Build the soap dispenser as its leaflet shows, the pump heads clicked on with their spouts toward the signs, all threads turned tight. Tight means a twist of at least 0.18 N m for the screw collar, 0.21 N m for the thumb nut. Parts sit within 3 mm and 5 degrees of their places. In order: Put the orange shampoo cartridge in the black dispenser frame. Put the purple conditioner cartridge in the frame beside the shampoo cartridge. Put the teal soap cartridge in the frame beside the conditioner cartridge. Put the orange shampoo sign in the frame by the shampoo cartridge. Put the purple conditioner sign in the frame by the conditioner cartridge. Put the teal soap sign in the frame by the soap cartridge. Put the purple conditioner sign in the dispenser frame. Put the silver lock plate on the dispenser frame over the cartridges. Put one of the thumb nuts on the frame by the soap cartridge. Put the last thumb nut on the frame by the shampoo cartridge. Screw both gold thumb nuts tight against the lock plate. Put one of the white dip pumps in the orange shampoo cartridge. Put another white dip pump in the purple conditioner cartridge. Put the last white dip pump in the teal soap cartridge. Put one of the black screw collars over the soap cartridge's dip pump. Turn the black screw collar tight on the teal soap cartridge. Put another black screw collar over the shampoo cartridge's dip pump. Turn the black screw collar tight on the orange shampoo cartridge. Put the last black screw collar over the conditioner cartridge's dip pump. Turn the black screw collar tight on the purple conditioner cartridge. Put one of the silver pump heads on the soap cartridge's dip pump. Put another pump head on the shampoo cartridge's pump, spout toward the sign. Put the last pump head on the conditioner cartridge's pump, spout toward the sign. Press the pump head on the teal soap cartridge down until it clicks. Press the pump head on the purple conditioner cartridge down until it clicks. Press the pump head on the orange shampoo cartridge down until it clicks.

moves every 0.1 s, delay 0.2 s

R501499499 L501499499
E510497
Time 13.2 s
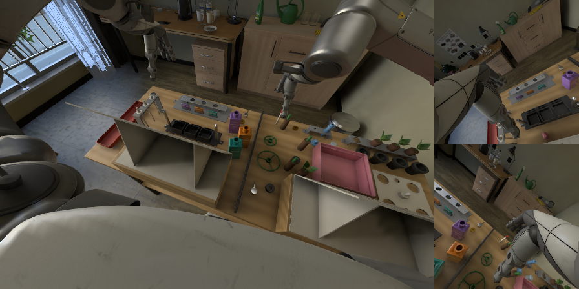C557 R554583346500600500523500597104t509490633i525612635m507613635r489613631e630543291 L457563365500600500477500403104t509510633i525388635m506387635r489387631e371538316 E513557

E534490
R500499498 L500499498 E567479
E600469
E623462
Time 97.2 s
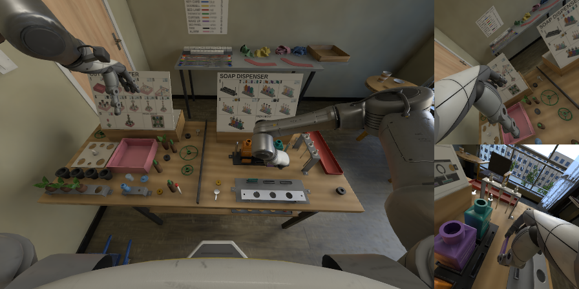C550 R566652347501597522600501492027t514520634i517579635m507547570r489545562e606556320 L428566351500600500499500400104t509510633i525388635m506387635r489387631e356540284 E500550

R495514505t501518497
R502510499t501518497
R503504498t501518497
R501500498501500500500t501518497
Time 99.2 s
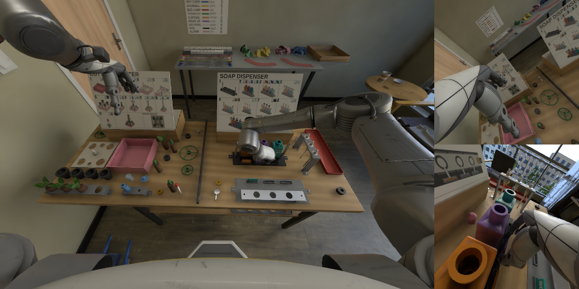C550 R558659356500598520600501493027t514521634i517579635m507548568r489547560e597562325 L428566351500600500499500400104t509510633i525388635m506387635r489387631e356540284 E500550

R501504499t501517497
R500505499t501517497
R500504499t501517497
Rt501517497
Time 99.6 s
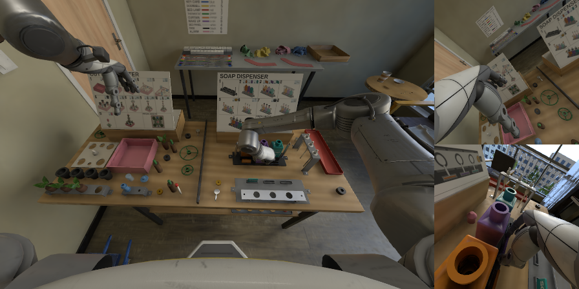C550 R558660356500598520600501493027t514521634i517579635m507548568r489547560e597563325 L428566351500600500499500400104t509510633i525388635m506387635r489387631e356540284 E500550

R501500499t501517497
R501500499t501517497
Rt501517497
Rt501513498i501487498
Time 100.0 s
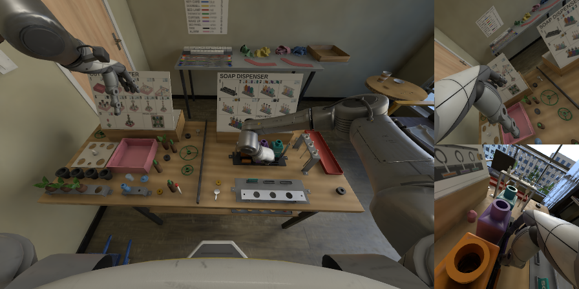C550 R558661356500598520600501493027t514521634i517579635m507548568r489547560e596564325 L428566351500600500499500400104t509510633i525388635m506387635r489387631e356540284 E500550

Rt500504499i500496499
Rt500499500i500501500
hold
Rt500499500
Ri500501500
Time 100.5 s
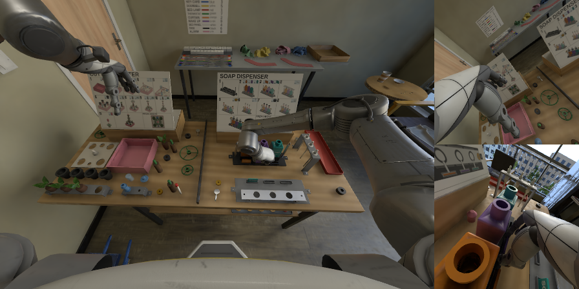C550 R558662356500598520600501493029t513520634i516580635m507548568r489547560e596564325 L428566351500600500499500400104t509510633i525388635m506387635r489387631e356540284 E500550

Rt499497500i500503500
Rt499493500i500507500m500499504r500498503
Rt499491500i500510500m500499506r500499505
Rm500500506r500499506
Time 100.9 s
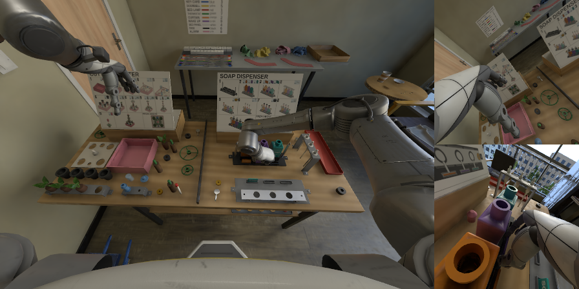C550 R558662356500598520600501493032t513517634i517583635m507548568r489547560e596564325 L428566351500600500499500400104t509510633i525388635m506387635r489387631e356540284 E500550

Rm500500507r500499506
Ri500502500m500500506r500499505
R500499499m500499505r500498504
Rt500499500m500500503r500499503
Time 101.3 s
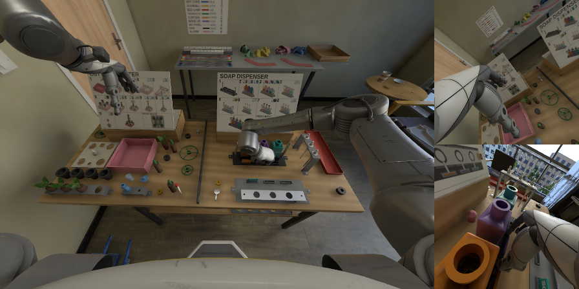C550 R558662356500598520600501493044t512510634i517592635m507547576r489545567e596564325 L428566351500600500499500400104t509510633i525388635m506387635r489387631e356540284 E500550

hold
R501499499
hold
hold
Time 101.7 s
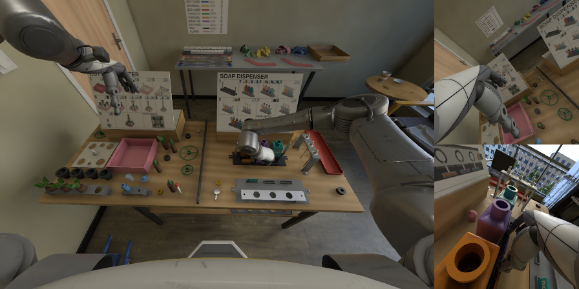C550 R558662356500598520600501493045t512509634i516593635m507547580r489544571e596564325 L428566351500600500499500400104t509510633i525388635m506387635r489387631e356540284 E500550

R501497499
R501489499
R499480496
R493474484
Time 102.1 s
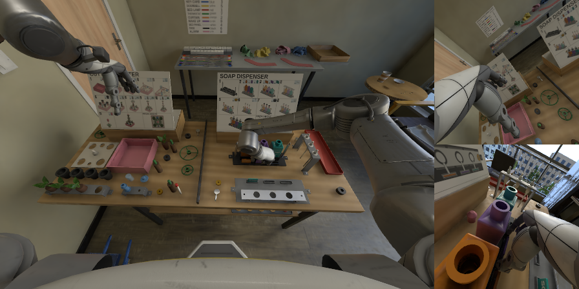C550 R558661356500598520600501493045t512509634i516593635m507547580r489544571e596564325 L428566351500600500499500400104t509510633i525388635m506387635r489387631e356540284 E500550

R485473471501500500500
R478477458
R474483451501500500500e482496508
R476492453501500500500e472495511
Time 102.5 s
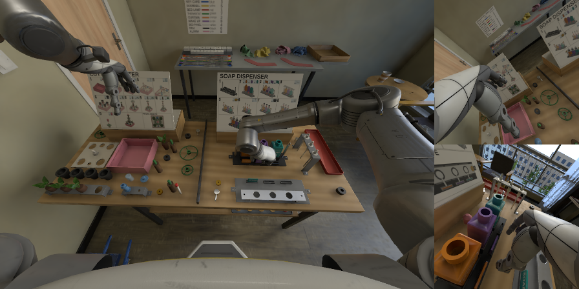C550 R553650348500598521600502493045t512509634i517593635m507547580r489544571e597558325 L428566351500600500499500400104t509510633i525388635m506387635r489387631e355540284 E500550

R480501460501500499500e466493513
R488510476e475499509
R496515491
R501512497
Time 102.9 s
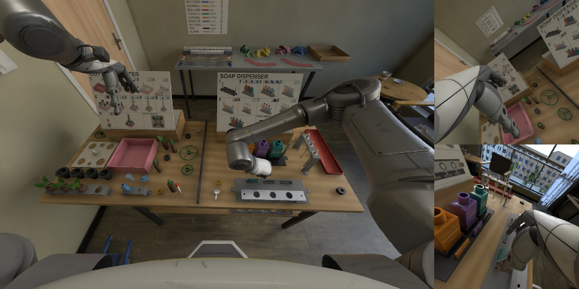C550 R543648330500597524600501494045t512509634i517593635m507547580r489544571e588556329 L428566351500600500499500400104t509510633i525388635m506387635r489387631e356540284 E500550

hold
R501500499
hold
R500501499i500498500
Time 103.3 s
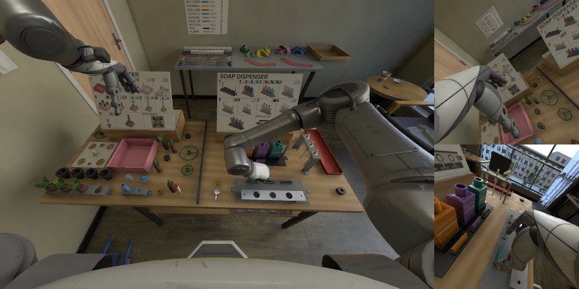C550 R543652329501597523600501493045t512509634i517593635m507547580r489544571e584558330 L428566351500600500499500400104t509510633i525388635m506387635r489387631e356540284 E500550

R500506499t501503500i500494500
R501513499
R501516499i500495500
R501517499t501503500i500495500
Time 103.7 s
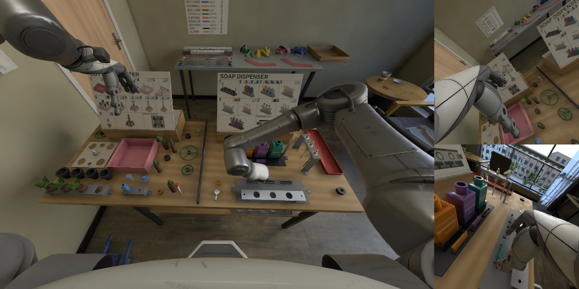C550 R543654329501597523600501493042t512510634i517589635m507547580r489544571e584559330 L428566351500600500499500400104t509510633i525388635m506387635r489387631e356540284 E500550

R500515499i500495500
R501513499i500495500
R501508499t501503500i500495500
Ri500495500
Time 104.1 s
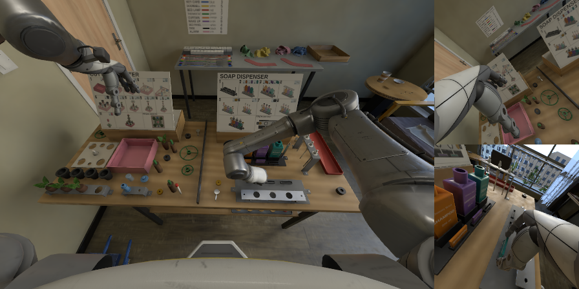C550 R543661329501597523600501493036t512513634i517583635m507547580r489544571e583564329 L428566351500600500499500400104t509510633i525388635m506387635r489387631e356540284 E500550

Ri500501500
Rt501503500
Rt501504500
Rt501504500
Rt501504500
